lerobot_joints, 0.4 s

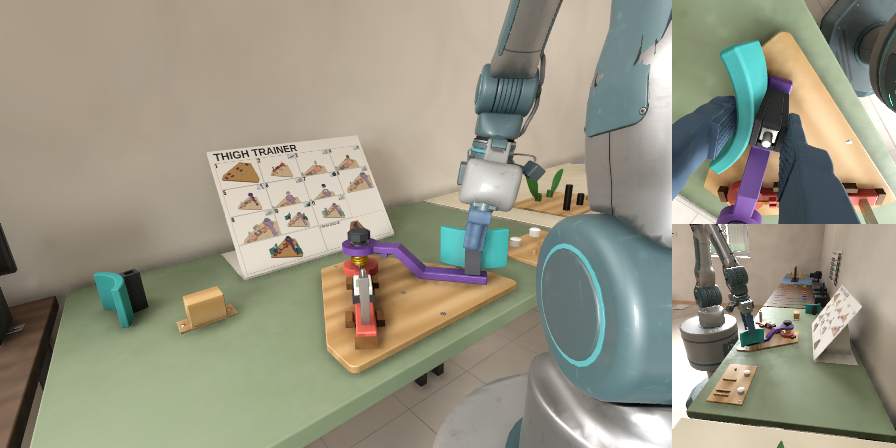R joints 23 5 132 11 42 -85, 381 -114 94, 8 11 -99, -81 59 0, 41. Torso joints 20. Base. Camera -110 261 321, 93 -24 -29, -27 -96 -7
{"j1.pos": 23.1, "j2.pos": 4.8, "j3.pos": 132.1, "j4.pos": 11.5, "j5.pos": 42.0, "j6.pos": -85.2, "grip.pos": 46, "t1.pos": 19.5, "forward.pos": 0.0, "left.pos": 0.0, "turn_left.pos": 0.0}

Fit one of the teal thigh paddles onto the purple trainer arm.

{"j1.pos": 23.2, "j2.pos": 5.0, "j3.pos": 132.2, "j4.pos": 11.7, "j5.pos": 41.8, "j6.pos": -85.5, "grip.pos": 59, "t1.pos": 19.5, "forward.pos": -0.1, "left.pos": 0.2, "turn_left.pos": 0.0}
